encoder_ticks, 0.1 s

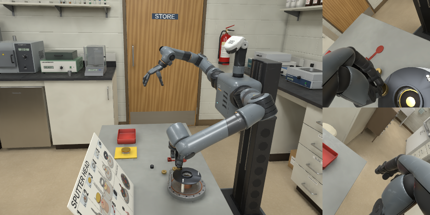R joints 72 101 -50 110 -88 71 -147, 520 -273 290, 0 -1 -100, 100 0 0, 96, tips 17 -13 122, 29 106 123, 6 107 125, -18 107 121. L joints 64 98 -88 80 -36 82 61, 455 426 98, 2 0 -100, 17 99 0, 0, tips 16 -42 122, 24 -54 123, 6 -56 124, -13 -41 61. Torso joints 557. Base. Camera 635 1343 681, -10 -94 -33, -99 10 2
2871,3195,1475,3305,1044,2857,374,96,17,-13,122,29,106,123,6,107,125,-18,107,121,2772,3166,1046,2958,1642,2976,2745,0,16,-42,122,24,-54,123,6,-56,124,-13,-41,61,557,0,0,2048

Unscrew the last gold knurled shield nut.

2872,3191,1474,3303,1041,2860,375,96,17,-13,122,29,106,124,6,107,125,-18,107,121,2721,3273,1041,3085,1727,2753,2935,0,17,-39,123,24,-57,124,6,-56,124,-13,-41,61,556,0,0,2048
